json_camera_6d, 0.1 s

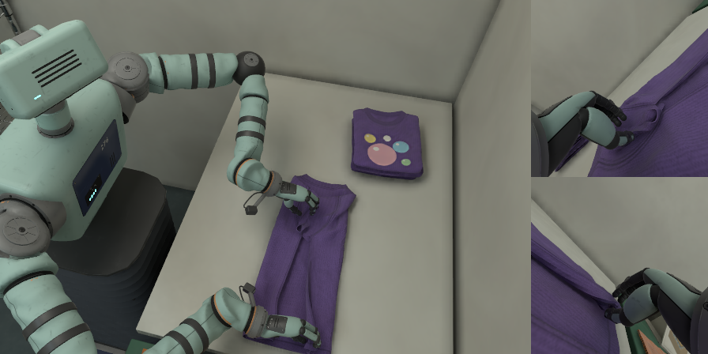R 94 354 981, 58 61 54, 77 -21 -60, 21, tips 13 23 105, 18 56 105, 3 56 105. L 103 90 1173, 34 60 72, -94 16 31, 20, tips 13 -23 105, 18 -56 105, 3 -55 105. Base. Camera 1018, 0 -62 -79
{"right": {"position": [0.094, 0.354, 0.981], "rotation": [0.253, -0.760, 0.598, 0.774, -0.211, -0.597], "gripper": 0.021, "thumb": [0.013, 0.023, 0.105], "index": [0.018, 0.056, 0.105], "middle": [0.003, 0.056, 0.105]}, "left": {"position": [0.103, 0.090, 1.173], "rotation": [-0.071, 0.782, -0.619, -0.937, 0.161, 0.311], "gripper": 0.020, "thumb": [0.013, -0.023, 0.105], "index": [0.018, -0.056, 0.105], "middle": [0.003, -0.055, 0.105]}, "base": [0.000, 0.000, 0.000]}

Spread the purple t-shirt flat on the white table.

{"right": {"position": [0.089, 0.350, 0.977], "rotation": [0.253, -0.760, 0.599, 0.815, -0.166, -0.556], "gripper": 0.031, "thumb": [0.013, 0.016, 0.105], "index": [0.018, 0.062, 0.105], "middle": [0.004, 0.063, 0.105]}, "left": {"position": [0.100, 0.086, 1.173], "rotation": [-0.106, 0.782, -0.614, -0.951, 0.101, 0.293], "gripper": 0.030, "thumb": [0.013, -0.016, 0.105], "index": [0.018, -0.063, 0.105], "middle": [0.003, -0.062, 0.105]}, "base": [0.000, 0.000, 0.000]}
